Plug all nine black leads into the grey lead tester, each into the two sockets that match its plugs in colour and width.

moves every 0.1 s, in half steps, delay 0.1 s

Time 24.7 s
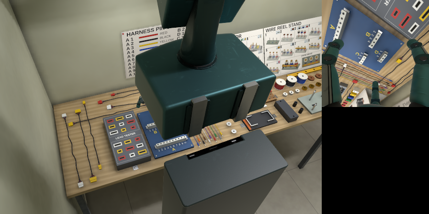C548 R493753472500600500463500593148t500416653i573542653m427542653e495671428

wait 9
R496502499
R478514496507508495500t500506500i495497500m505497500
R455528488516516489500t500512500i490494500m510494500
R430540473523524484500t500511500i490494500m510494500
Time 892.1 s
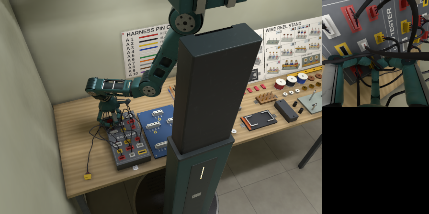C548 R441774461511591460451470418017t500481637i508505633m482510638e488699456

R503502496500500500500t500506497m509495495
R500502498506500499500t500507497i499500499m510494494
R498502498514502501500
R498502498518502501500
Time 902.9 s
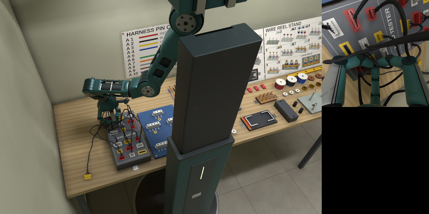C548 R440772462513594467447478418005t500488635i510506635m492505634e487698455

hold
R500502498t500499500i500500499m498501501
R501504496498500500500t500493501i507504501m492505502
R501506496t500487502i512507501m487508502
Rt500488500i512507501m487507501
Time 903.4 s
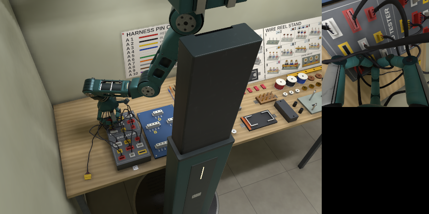C548 R441773461513593466447478418014t500484636i513507636m487507635e487698455

Rt500490500m491505501
Rt500493500m494504501
Ri503502501m495503501
Rt500495501m495503501
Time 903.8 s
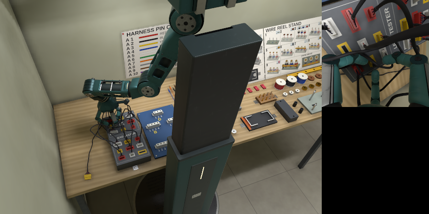C548 R441773461513593466447478418035t500474635i522513636m478513636e487698455

Rt500496502
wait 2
R500500500t500497502
R503498496498500502500
R505498493493500503500
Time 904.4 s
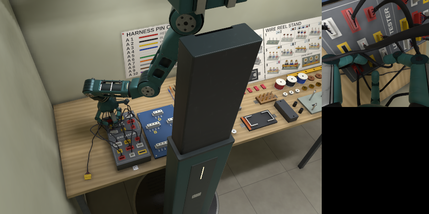C548 R440773461513593466448478418038t500472636i523513637m476514636e487698455

R505498495493500503500t500498502
R503500496m498501501
hold
R500502500
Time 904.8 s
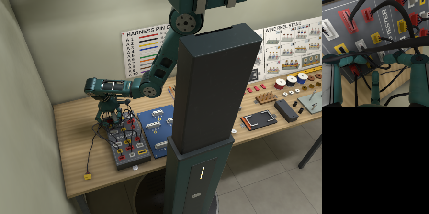C548 R441772460511592463448474419039t500472637i524514637m475514637e489699455

Rm499500501
Rt500499501
Rm500500501
hold
Ri500500499m500500499
Rm500500499
hold
R500504500498496500500t500499500
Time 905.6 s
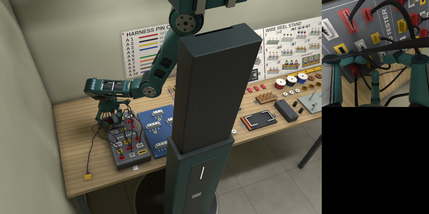C548 R441772460511592463448474419038t500473637i524514636m477513636e488699455

R500508502496490499500i499500500
R500510502
R500510500500496500500
R502508500i500500501
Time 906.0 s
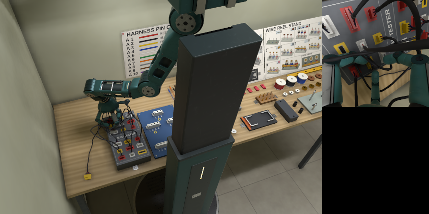C548 R441774460514592462452473417037t500474636i523513636m477513636e487698456

R500506500500500500500
R500506500
R500504500
Rt500498502
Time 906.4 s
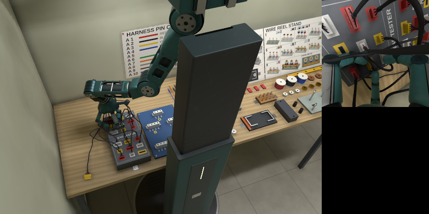C548 R441775460514592463452474416037t500474636i523513636m477513636e487698455

hold
Rt500499502i499499501m501500501
R500504498500502502500t500504500i496498500m504498500
R500504498502504502500t500504500
R501502496504506501500t500504500i496497500m505497500
R499502494506508501500t500497500i496498500m504497500
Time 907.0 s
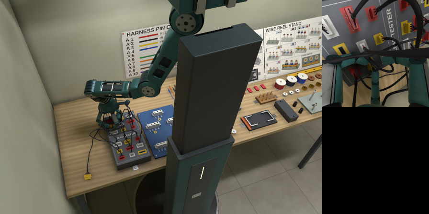C548 R441775460513592464451474417030t500478636i520512636m479512636e487698455

R499502494504506501500i496498500m504497500
Ri496498500m500500499
Rt500499501i496498501
Ri496498501
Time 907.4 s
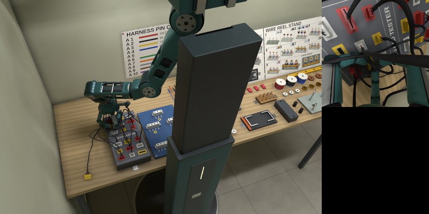C548 R441775459512593466448476418025t500476635i516509636m483510637e488699455

Ri496498500
Ri496497500m500500501
Ri496497500
Ri496498500
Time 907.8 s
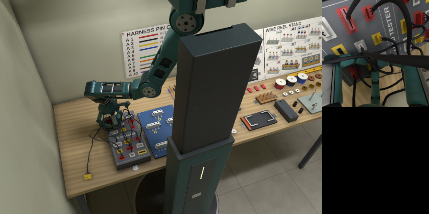C548 R441775459512593466448476418022t500476636i511506636m482510636e488699455

Ri496497500
Ri496497500
Ri495497500
Ri495497500
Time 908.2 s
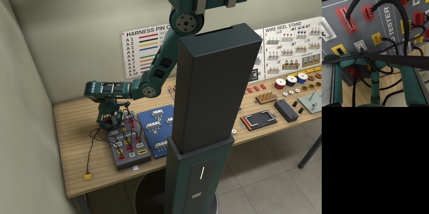C548 R441775459512593466448476418018t500476636i506504637m482510637e488699455

Rt500502500i497498499
Rt500510496i491495491m511494493
Rt500516491i484491482m519489485
Rt500520488i481489478m524486479
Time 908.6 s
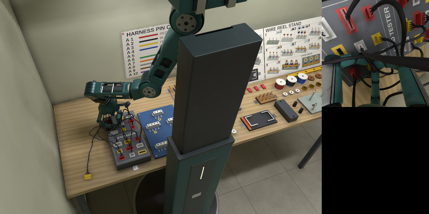C548 R441775459511593466448476418012t500478636i501500635m483510637e488699455

Rt500518489i484491482m523487481
Rt500519488i483490482m524486480
Rt500520487i483490481m526485479
Rt500520486i482490480
Rt500521486m526485478
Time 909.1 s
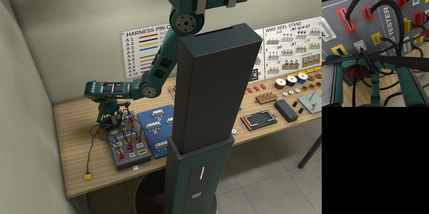C548 R441775459511593466448476418012t500479637i499499634m482510637e488699455

hold
hold
Ri481489479m527485477
hold
hold
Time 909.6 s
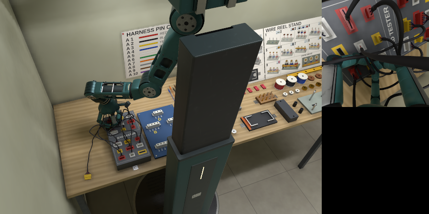C548 R441775459511593466448476418012t500479637i498499634m483510638e488699455

R498504500503500496500
R493502503509500496500t500513491i486492484m520488484
R493500503511500494500
R493498503513500494500t500502504i507504506m501499504
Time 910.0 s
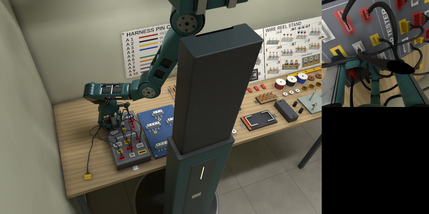C548 R442775458514594470447481417004t500488633i494496631m490506633e487698454

R493498503511500494500m502499503
R493498503509500494500t500503502
Rt500505500m506497498
Rm507496498
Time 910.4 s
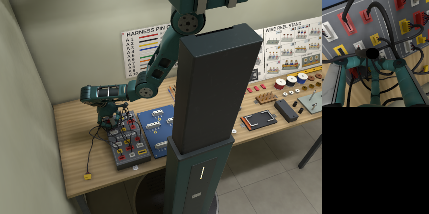C548 R441774458518595477446490416005t500487637i496498633m488507638e484697453

Rt500506499
Rt500506499m507496497
Rm508495497
Rt500506499
Rt500502498m509495496
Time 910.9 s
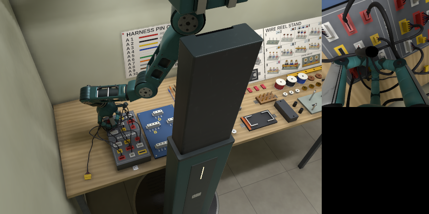C548 R441774459519595477446490416003t500488638i497498634m488507640e483697453

Rm510494495
Ri513507502m503498495
R495498503495500503500t500497499i520512502m498501495
R497496504489500506500t500492499i528516502m493504495
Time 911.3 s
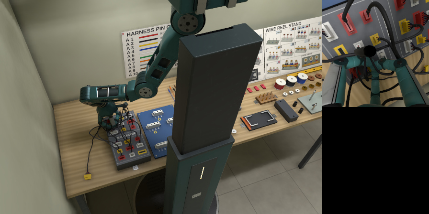C548 R441774458519595477446490416002t500487637i498499633m489506641e483697453

R497494504484498507500t500484501i530518501m488507498
R499492504484496507500t500483501i524514499
R501492504484494509500t500486500i516509498m491505500
R501494504486494508500t500491500i508505499m493504500
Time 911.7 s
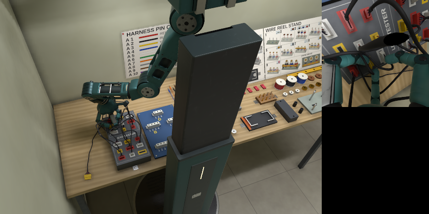C548 R441773459514594468448479417039t500474636i530517634m481511636e487698454

R502496502489498504500t500499501i490494499m507496497
R502498502491500502500t500510498i476486493m518490490
Rt500502501i489494503m497502502
Rt500503500i496498502m499501502
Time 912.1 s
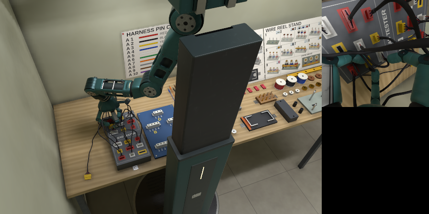C548 R441772459511591460451470418034t500472635i527515633m486508632e489699456

R498500502t500507497i493496498m503498499
R498502502t500509496i491495496m510494495
R498502502t500505498i493496497m507496497
R500502502t500502501i498499501m502499501
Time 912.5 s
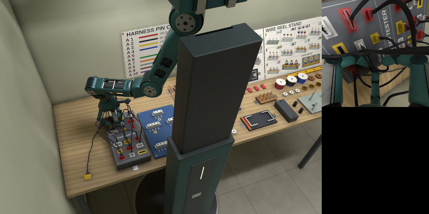C548 R441772459511591459451469418019t500480633i518510632m489506631e489699456

Rt500500502i501501503m499501503
Rt500500502i502501503m498501503
Ri501501502m499501502
R500500500t500500501m499500502
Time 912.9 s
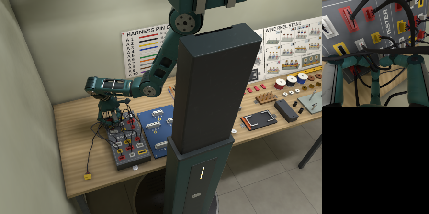C548 R441772460511591459451469418016t500481634i517510634m490506633e489699456

Rt500500501i501501501
hold
Ri501500501m500500501
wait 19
R500498502t500499501i501501501m498501501
Rt500494502i505503502m491505502
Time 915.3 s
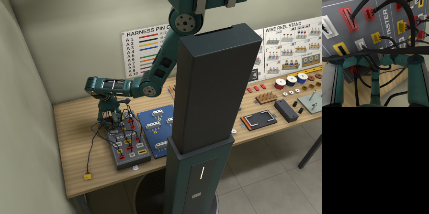C548 R441772460511591459451469418018t500481636i518510636m489506636e489699456

R500498502t500488502i509505502m484509502
R500498502t500487501i509505501m484509501
Rt500489501i508504501m488507501
Rt500492500i505503500m491505500
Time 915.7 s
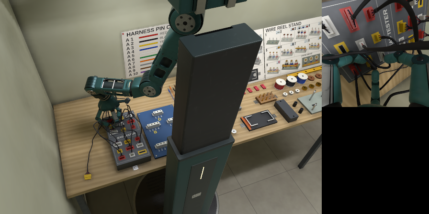C548 R441772460511591459451469418042t500470637i526515638m476514637e489699456

Rt500494501i504502500m493504500
Rt500495501
Rt500495502m495503501
Rm495503501
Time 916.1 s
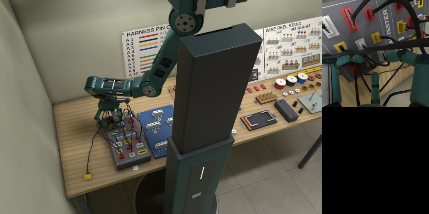C548 R441772460511591460451470418051t500467637i530518638m472516637e489699456

Rt500496502
Ri500500501m496503501
R500500502500500500500i499500501m496502502
R499506504500496498500
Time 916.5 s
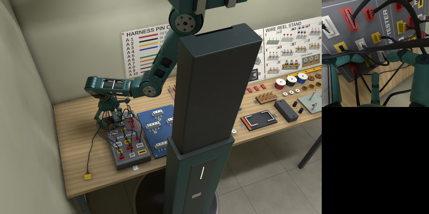C548 R441772460511591460452470418052t500466638i531518638m471517637e489699456

R499512504501494496500t500497502i499499500
R500512502503496496500i498499500
R500512502503498496500
Ri498499499m498501500
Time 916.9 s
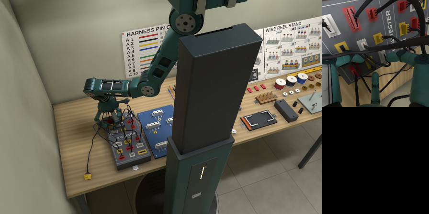C548 R441774460515591461454472416052t500467638i530517638m470517638e487698456

R499506504
hold
hold
R498504502502504502500t500499500i497498499m501499499
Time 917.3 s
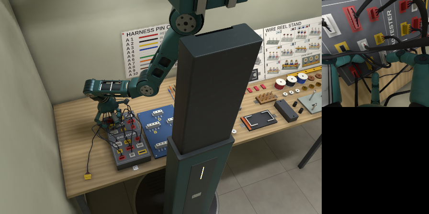C548 R441774460516591462454473416051t500467638i529517638m470517638e486698456

R498506502504506503500t500503499i495497499m505497499
R500506502504510503500t500504499m505497499
R500506500505514505500i501500500
R500506500507514505500m505497499
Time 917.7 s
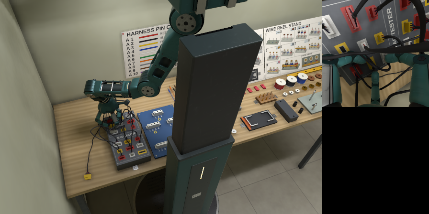C548 R441775460512593464450474417043t500471636i527516638m475515637e487698456

R500504498507514505500t500501501m505497500
R500506498506512503500t500505501
R498506498504508503500t500504501m504498500
Rm505497500
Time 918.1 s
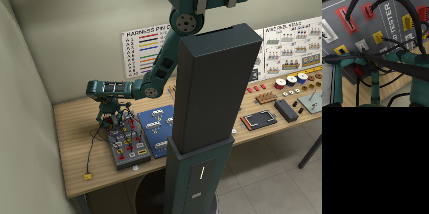C548 R441775461506595468443477421038t500476636i529517637m480512637e490699455

Rt500502501
Rm505497500
Rt500499500m500500499
Rt500505496i488493494m510494493
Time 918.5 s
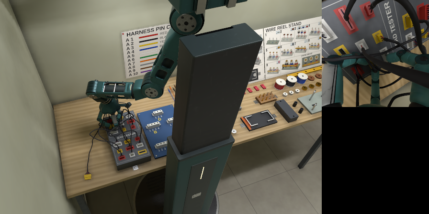C548 R440775460505595468443477421034t500478637i530517637m483510638e490699455

Rt500512492i479488488m518489485
Rt500517489i473485482m524486479
Rt500516489
Rt500517489i477487484m525486479
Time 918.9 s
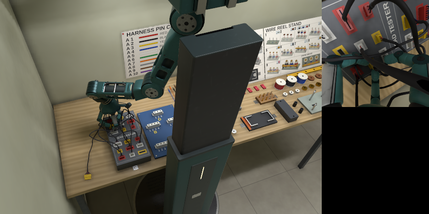C548 R441775460505595468443477421030t500478636i524514635m483510637e490699454

hold
Rt500518488
Ri481489487m525485478
Rt500519488i487492492m526485478
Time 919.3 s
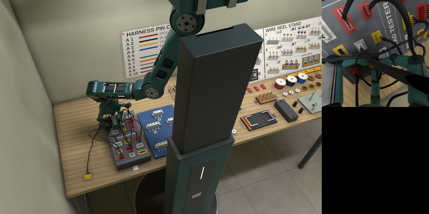C548 R440775460505595469443477421017t500478636i510506626m485509637e490699454

Rt500520487i495497500
Rt500521487m526485478
Rt500522486i495497499m526485477
Rt500523485i494497497m527484475
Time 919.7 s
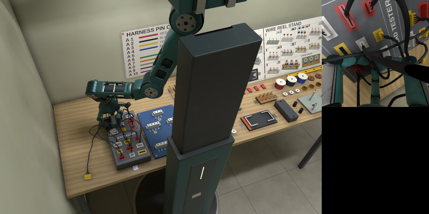C548 R440775461505595469443477421014t500479637i507504627m486508638e490699455

hold
Rt500523484i493496496m528484474
hold
R507508495501500494500
R505510493502498490500
